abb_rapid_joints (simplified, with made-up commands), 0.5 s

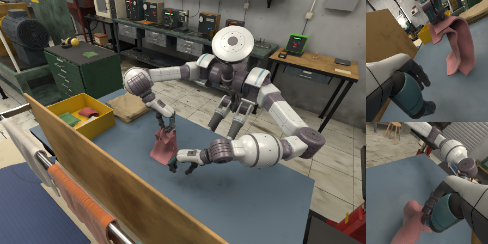R joints 126 33 -69 87 116 -87 -48, 749 -34 211, 0 0 -100, -27 96 0, 2, tips 22 48 152, 29 71 154, 5 70 153. L joints 119 51 -78 94 108 -51 -29, 825 135 87, 8 -19 -98, -42 89 -21, 40, tips 21 -28 153, 30 -88 154, 6 -88 155. Torso joints 266. Base. Camera 1312 461 825, -65 -45 -61, -60 80 5
T_ROB_R: MoveAbsJ [125.7,33.3,-68.5,86.5,116.2,-86.7,-48.5], v10, fine, tool0;
T_ROB_R: g_MoveTo 1.7;
T_ROB_R: Set_thumb [21.6,48.3,152.4];
T_ROB_R: Set_index [29.2,70.9,154.4];
T_ROB_R: Set_middle [5.3,69.8,153.4];
T_ROB_L: MoveAbsJ [119.2,50.7,-78.4,93.9,107.6,-51.5,-29.0], v10, fine, tool0;
T_ROB_L: g_MoveTo 39.7;
T_ROB_L: Set_thumb [21.3,-27.9,153.1];
T_ROB_L: Set_index [30.1,-87.9,154.3];
T_ROB_L: Set_middle [5.7,-88.0,154.5];
Set_torso [266.2];
Set_base [0.0,0.0,0.0];

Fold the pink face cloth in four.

T_ROB_R: MoveAbsJ [122.3,39.1,-68.6,97.3,115.6,-82.8,-44.9], v150, fine, tool0;
T_ROB_R: g_MoveTo 0.0;
T_ROB_R: Set_thumb [24.3,73.9,142.1];
T_ROB_R: Set_index [28.9,51.9,146.5];
T_ROB_R: Set_middle [6.1,61.3,149.5];
T_ROB_L: MoveAbsJ [119.9,50.7,-79.4,93.9,108.1,-51.0,-29.1], v10, fine, tool0;
T_ROB_L: g_MoveTo 39.8;
T_ROB_L: Set_thumb [21.0,-27.4,153.2];
T_ROB_L: Set_index [30.0,-88.0,154.2];
T_ROB_L: Set_middle [5.8,-88.1,154.5];
Set_base [0.0,-0.1,0.0];
